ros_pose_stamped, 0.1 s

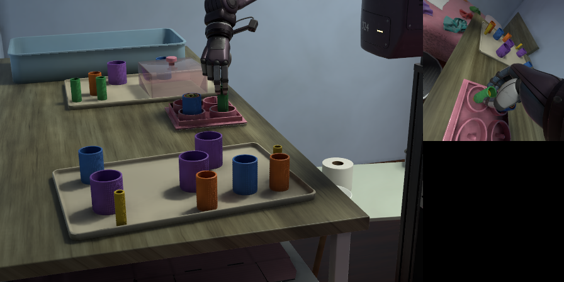R 377 -224 82, 0 0 -100, 37 93 0, 19, tips 13 21 104, 21 53 106, 5 52 106, -8 36 47, -18 35 43. Base. Camera 745 1162 475, -22 -91 -34, -97 24 -2
pose: {position: {x: 0.3773, y: -0.2242, z: 0.0816}, orientation: {x: 0.191, y: 0.982, z: -0.001, w: 0.001}}
gripper: {position: 0.0188}
thumb: {thumb_x: 0.0129, thumb_y: 0.0208, thumb_z: 0.1045}
index: {index_x: 0.0207, index_y: 0.0525, index_z: 0.1056}
middle: {middle_x: 0.0050, middle_y: 0.0520, middle_z: 0.1057}
ring: {ring_x: -0.0081, ring_y: 0.0360, ring_z: 0.0470}
little: {little_x: -0.0184, little_y: 0.0351, little_z: 0.0425}
base: {forward: 0.0000, left: 0.0000, turn_left: 0.000}

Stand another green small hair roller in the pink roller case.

pose: {position: {x: 0.3773, y: -0.2241, z: 0.0762}, orientation: {x: 0.191, y: 0.982, z: -0.001, w: 0.001}}
gripper: {position: 0.0044}
thumb: {thumb_x: 0.0144, thumb_y: 0.0333, thumb_z: 0.1017}
index: {index_x: 0.0193, index_y: 0.0452, index_z: 0.1035}
middle: {middle_x: 0.0049, middle_y: 0.0459, middle_z: 0.1035}
ring: {ring_x: -0.0082, ring_y: 0.0357, ring_z: 0.0472}
little: {little_x: -0.0182, little_y: 0.0351, little_z: 0.0425}
base: {forward: -0.0001, left: 0.0000, turn_left: 0.000}
